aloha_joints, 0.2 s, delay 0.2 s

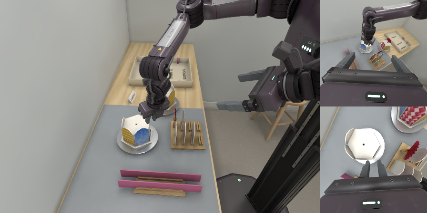R joints 76 37 -100 80 -78 -23 32, 516 -274 171, 7 -28 -96, -97 -23 0, 22. L joints 38 45 -35 144 -66 -22 -75, 363 -25 452, 35 -77 -54, -84 -51 19, 110. Torso joints 891. Base. Camera 686 308 757, -26 -72 -65, -94 33 1
[0.671, 0.787, -0.619, 2.515, -1.146, -0.382, -1.311, 1.00, 1.329, 0.648, -1.754, 1.403, -1.367, -0.394, 0.559, 0.20, 0.891, 0.000, 0.000, 0.000]

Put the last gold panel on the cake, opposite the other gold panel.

[0.669, 0.787, -0.619, 2.514, -1.146, -0.382, -1.313, 1.00, 1.418, 0.663, -1.927, 1.630, -1.395, -0.291, 1.095, 0.20, 0.891, 0.000, 0.000, 0.000]
